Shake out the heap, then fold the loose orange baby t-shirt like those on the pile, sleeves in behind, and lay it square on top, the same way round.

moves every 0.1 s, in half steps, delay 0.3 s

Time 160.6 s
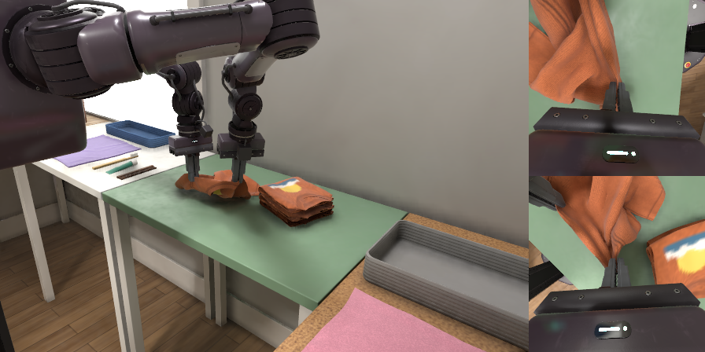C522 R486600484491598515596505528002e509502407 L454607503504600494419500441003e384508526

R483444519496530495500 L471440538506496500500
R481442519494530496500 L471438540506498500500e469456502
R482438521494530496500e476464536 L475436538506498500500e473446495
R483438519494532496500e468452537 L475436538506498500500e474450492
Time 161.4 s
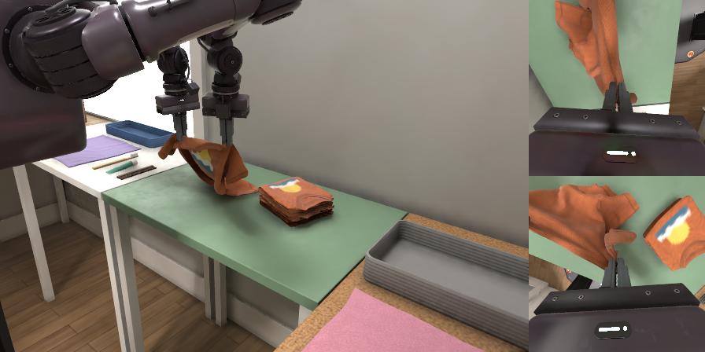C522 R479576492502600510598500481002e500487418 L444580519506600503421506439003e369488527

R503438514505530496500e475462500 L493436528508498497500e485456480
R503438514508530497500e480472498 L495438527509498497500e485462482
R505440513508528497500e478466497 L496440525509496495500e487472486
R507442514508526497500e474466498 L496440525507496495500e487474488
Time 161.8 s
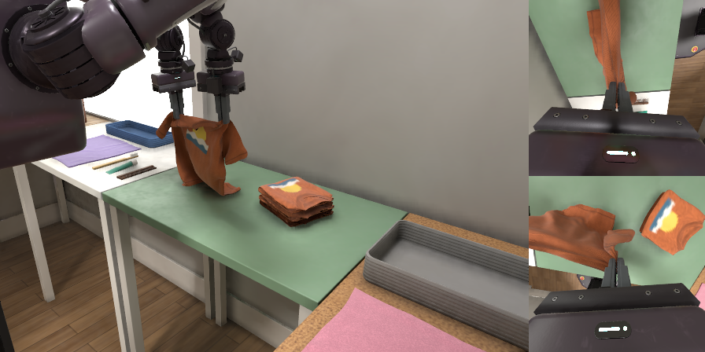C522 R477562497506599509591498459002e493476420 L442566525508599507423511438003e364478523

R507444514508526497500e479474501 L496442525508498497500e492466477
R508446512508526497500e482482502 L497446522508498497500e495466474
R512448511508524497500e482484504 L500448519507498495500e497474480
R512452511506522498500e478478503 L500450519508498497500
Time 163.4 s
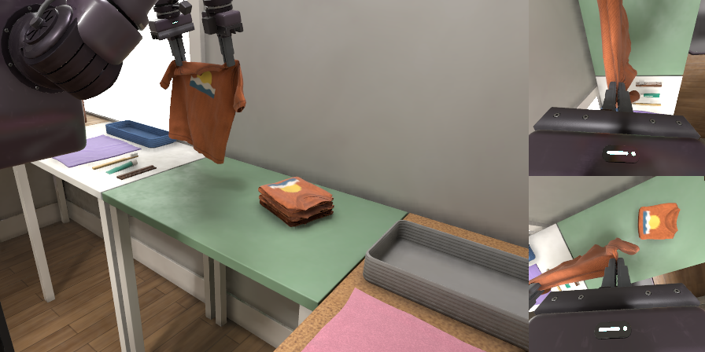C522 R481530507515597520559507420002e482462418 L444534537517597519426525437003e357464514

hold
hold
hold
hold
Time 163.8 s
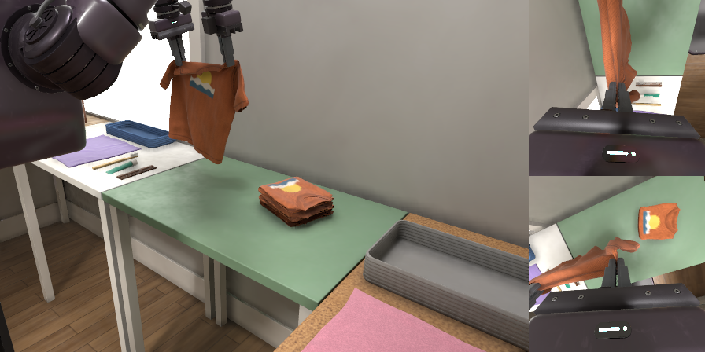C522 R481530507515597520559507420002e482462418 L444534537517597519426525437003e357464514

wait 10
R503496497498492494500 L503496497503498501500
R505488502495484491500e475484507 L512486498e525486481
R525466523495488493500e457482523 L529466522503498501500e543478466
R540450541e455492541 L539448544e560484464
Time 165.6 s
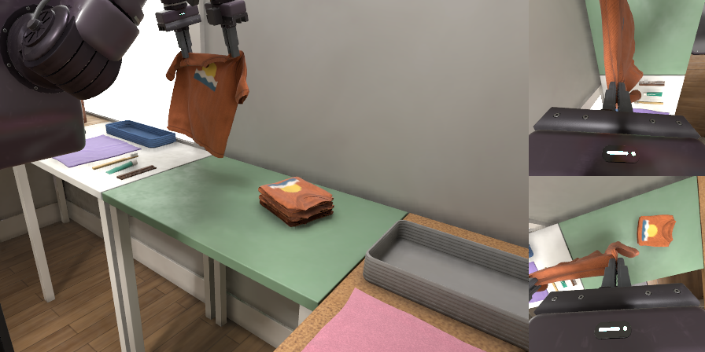C522 R485523513517597520565504424002e473459424 L450526542516597520427525437003e366460507

R457552439 L452552443
R455558439e566544481 L452556443
R469548454498498501500e573570502 L464546458
R490524478e543550508 L483526481
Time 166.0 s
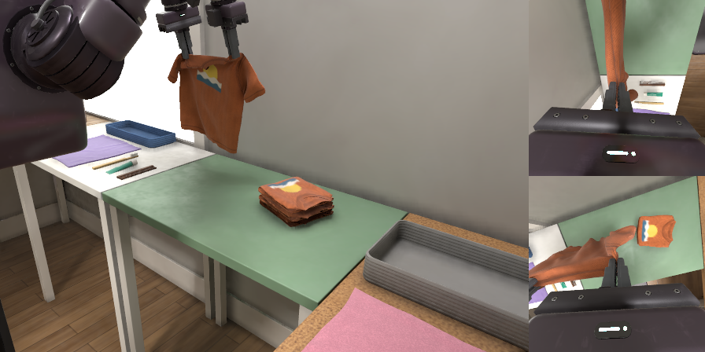C522 R481529508518596520565503424002e480461418 L445532536516597520427526437003e358461511

R516490509498500501500e493500511 L511492513e517492488
R545446550e438452522 L543444557e554476466
R568416578e398436542 L564412581e585468445
R555430559e418460539 L549434561e570478457
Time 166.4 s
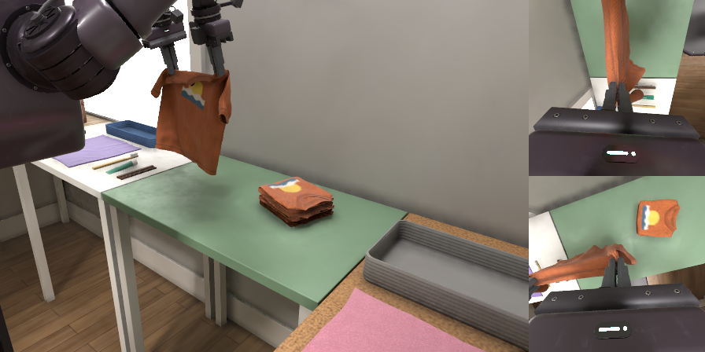C522 R476536501517597520566504425002e488468418 L440539529516597520427525437003e355462512

R524468521 Le532496482
R492512482 L487514486
R469540454 L464538458
R458552441e552518467 L454552446e458522538
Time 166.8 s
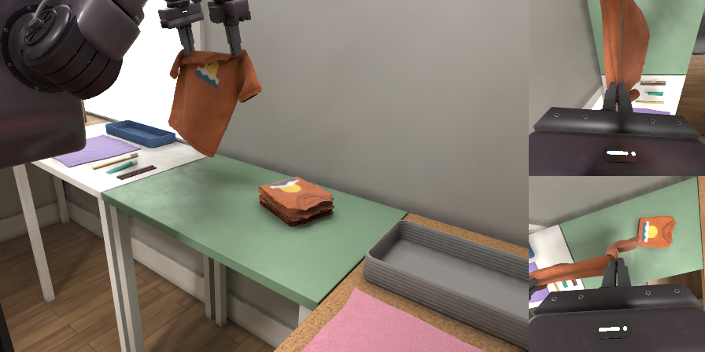C522 R486523514517597519565504424002e473459424 L450526543516597519427525437003e366458505

R456558441e563540480 L453556444e463532545
R466552451e570566499 L461552454e473528533
R486530471e547552507 L479530476e490514514
R509498501e503510509 L503498503e510500499
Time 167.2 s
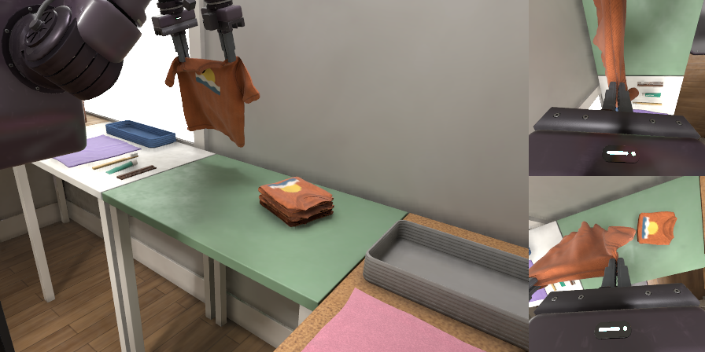C522 R479531505517596520565504424002e483463417 L443534534517596520427526437003e356461511

R538454542e448460522 L537452546e546482475
R564418575e402436541 L564418579e581468448
R559424566e411452542 L554428570e576476452
R531462529e457484522 L525464534
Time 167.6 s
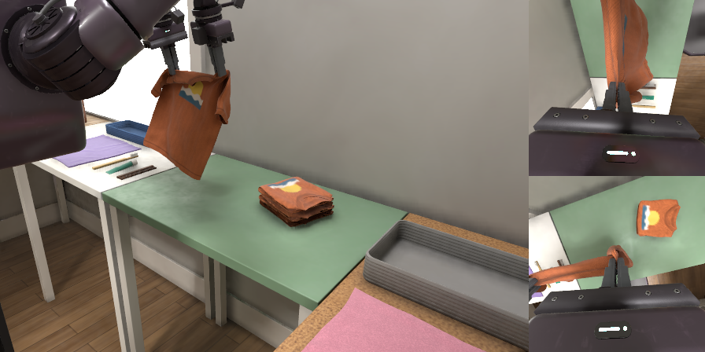C522 R477534503517597519565504424002e484466419 L442537531516597520427525437003e357461511

R491516480e517504488 L485516482e488512519
R453560434e557516457 L448562436e446524544
R446566426e562528459 L441566429
R470536456e535522486 L465536461
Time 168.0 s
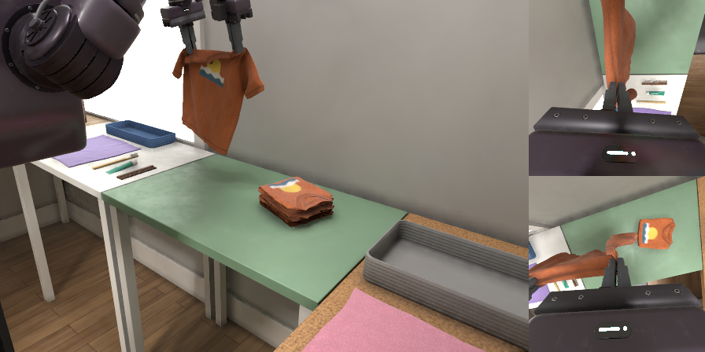C522 R486523514517597519565504424002e475459422 L450526543516597520427525437003e364458506

R500506494e502504506 L497504497
R522482522e476486515 L519482525
R526476527e472486516 L521478531
R515484512e484494510 L510486516
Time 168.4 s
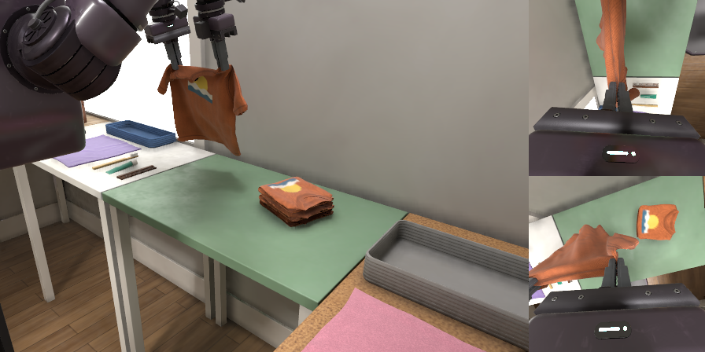C522 R477533503517596520565504424002e483462417 L441536531517596520427526437003e356461511

hold
hold
hold
hold
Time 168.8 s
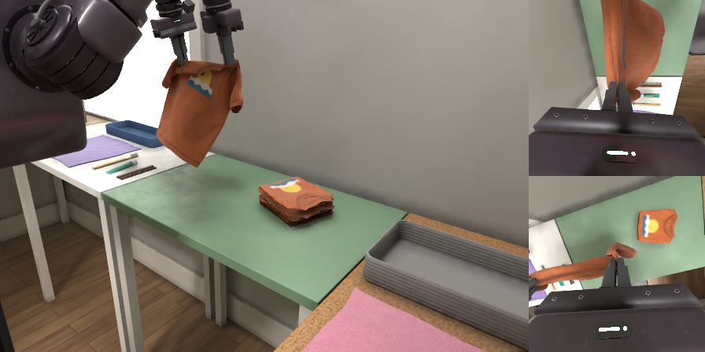C522 R481530507517597519565504424002e479460418 L445533536516597520427525437003e359460510

L501502502
hold
hold
hold
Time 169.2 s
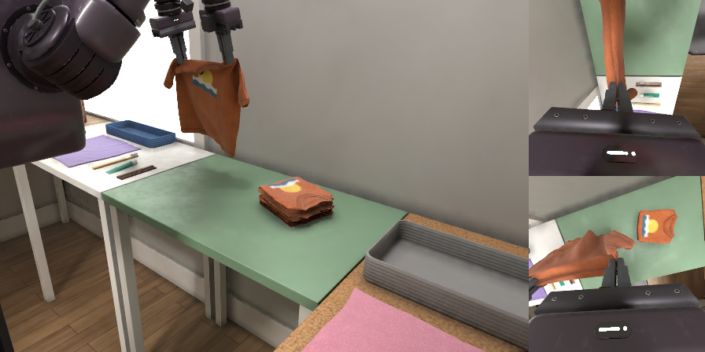C522 R480529507517597520565504424002e479460418 L445532536516597520427525437003e359460510

hold
hold
hold
hold
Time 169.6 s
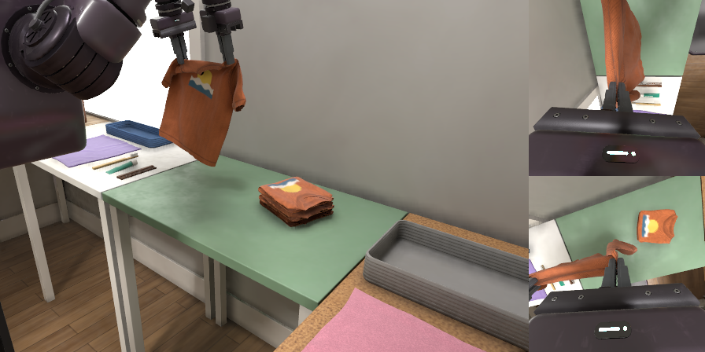C522 R480529507517597520565504424002e479460418 L445532536516597520427525437003e359460510

hold
hold
hold
hold
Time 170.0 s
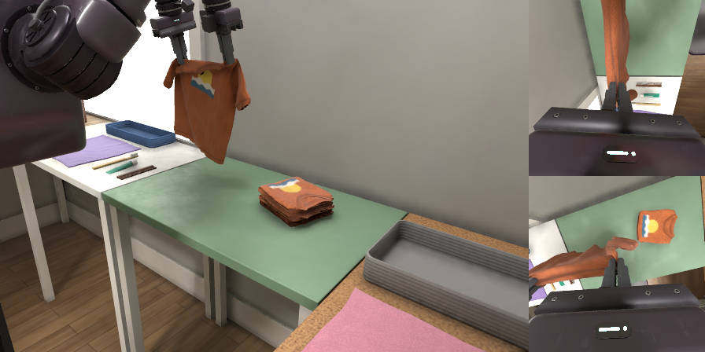C522 R480529507517597520565504424002e479460418 L445532536516597520427525437003e359460510

hold
hold
hold
hold
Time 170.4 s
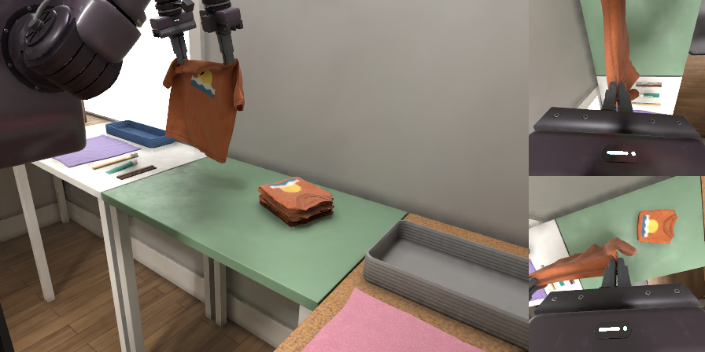C522 R480529507517597520565504424002e479460418 L445532536516597520427525437003e359460510

hold
hold
hold
hold
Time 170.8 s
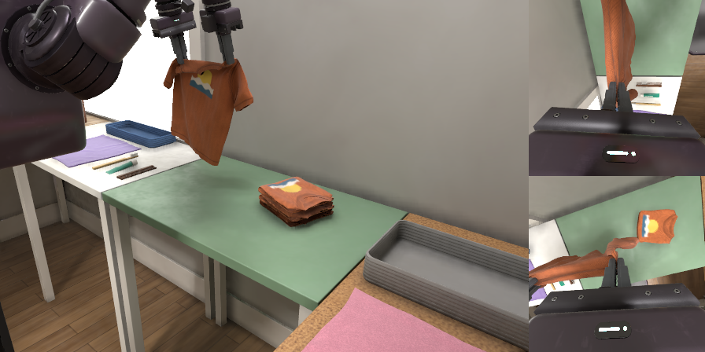C522 R480529507517597520565504424002e479460418 L445532536516597520427525437003e359460510

hold
hold
hold
hold
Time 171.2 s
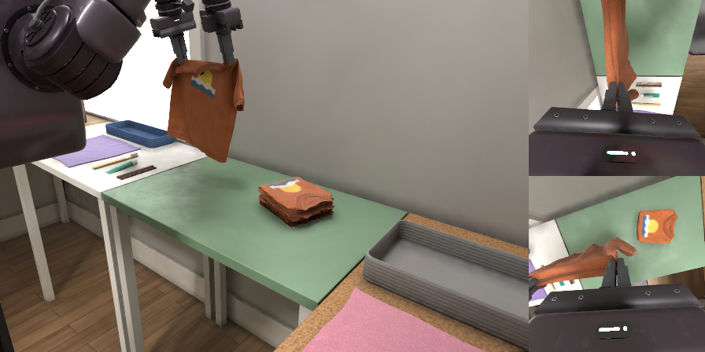C522 R480529507517597520565504424002e479460418 L445532536516597520427525437003e359460510

hold
hold
hold
hold
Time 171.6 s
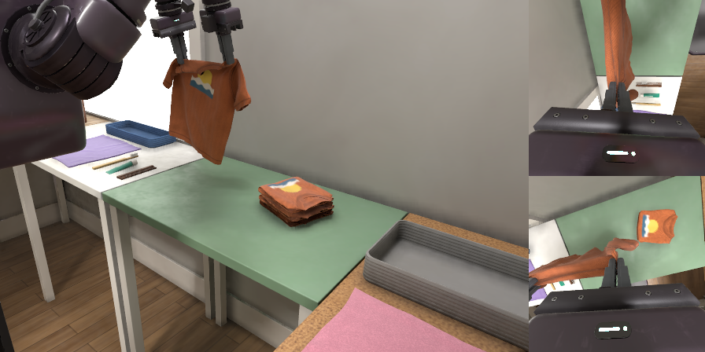C522 R480529507517597520565504424002e479460418 L445532536516597520427525437003e359460510

hold
hold
hold
hold
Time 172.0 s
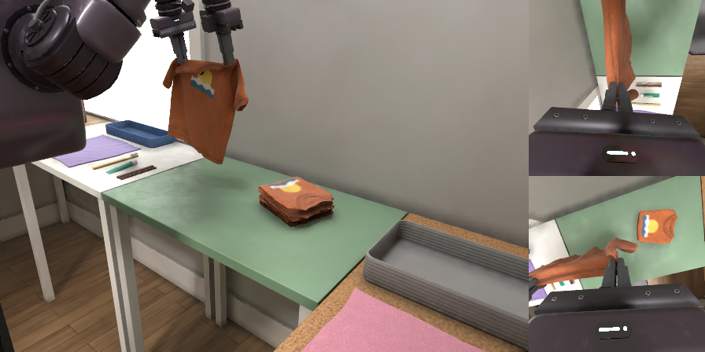C522 R480529507517597520565504424002e479460418 L445532536516597520427525437003e359460510

hold
hold
hold
hold
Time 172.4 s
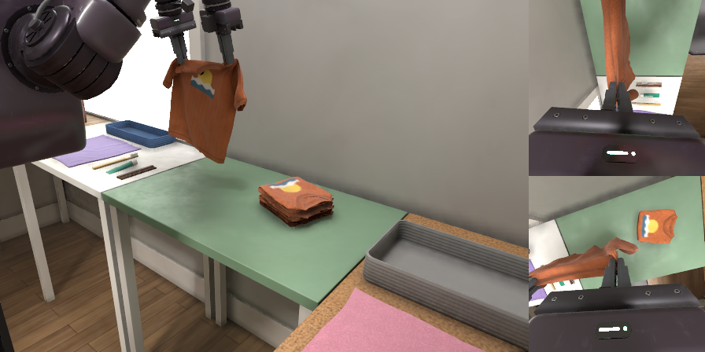C522 R480529507517597520565504424002e479460418 L445532536516597520427525437003e359460510

hold
hold
hold
hold
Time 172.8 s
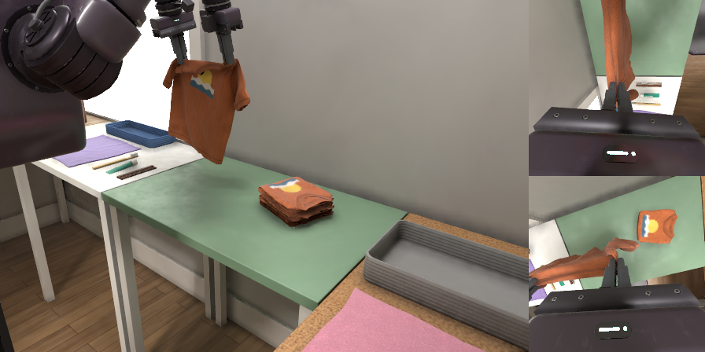C522 R480529507517597520565504424002e479460418 L445532536516597520427525437003e359460510

hold
hold
R510502503501498497500 L506506506504500499500
R517506511502498495500 L513512514506500498500
R521510518504498494500 L519518519508498497500
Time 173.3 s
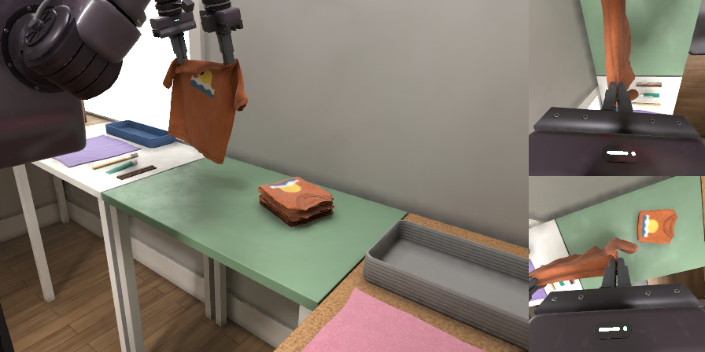C522 R480529507517597520565504424002e479460418 L445532536516597520427525437003e359460510

R524510521506496494500 L522520522507498495500
R529510522506496492500 L526520525509500495500
R529510524506496492500 L528520526509500495500
R530510525507496491500 L530522525508500493500
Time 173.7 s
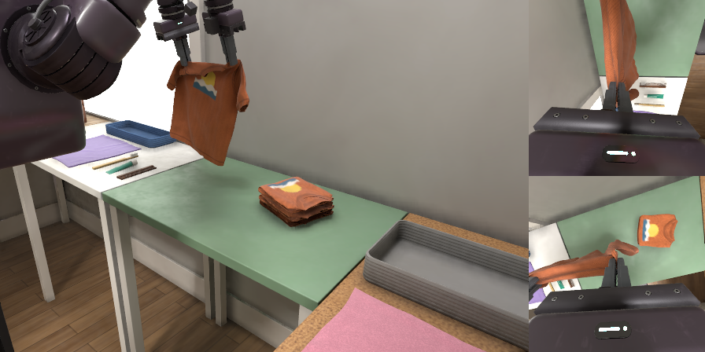C522 R483531511519595522566504425002e479462420 L448535539518596523427529438003e362462511

R531510527507496491500 L531526527510500492500
R531512529507496491500 L531526529510500492500
R533512529507496491500e511524519 L531524529510500492500
R533512529507496491500e513526519 L532524531510500492500
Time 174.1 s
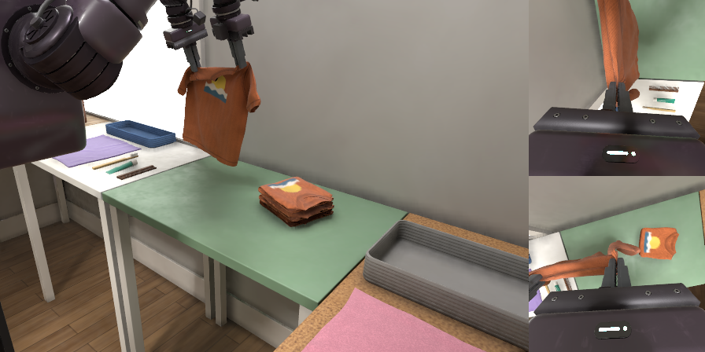C522 R489533517524593528568504427002e480464423 L455540545522593528429535439003e366465513

R533510529507496491500e514528521 L531524529511500494500
R529510528507496491500e514530521 L531524527509500495500
R528510524508496493500 L530522525508500493500e527534516
R527510522506496494500 L527522522508500493500
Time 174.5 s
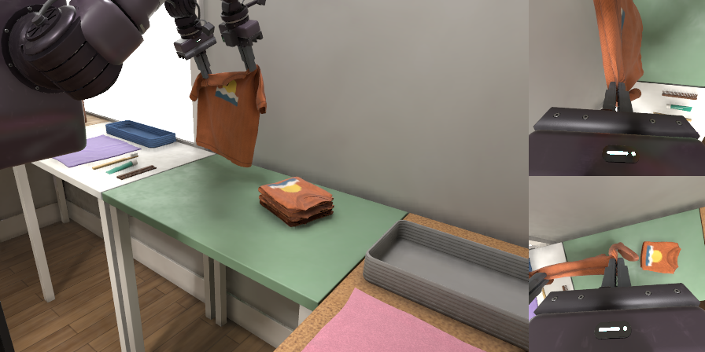C522 R496535524528590533570504429002e482468426 L462545551527590534431543442003e371469514

R524508521506496492500e506522517 L522520522509498495500
R521506518506498492500e508526516 L519516519507500495500
R519506512504498494500e507524514 L516512516507500495500
R513502506 L509508507
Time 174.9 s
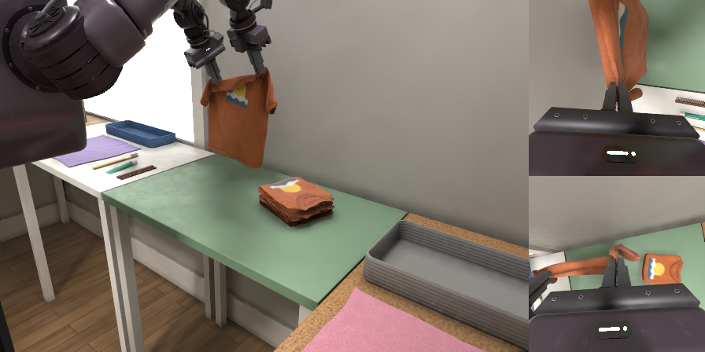C522 R501538530531587539572505431002e484472429 L468550557531587539433549444003e375474517

hold
L497500499
hold
R499500496
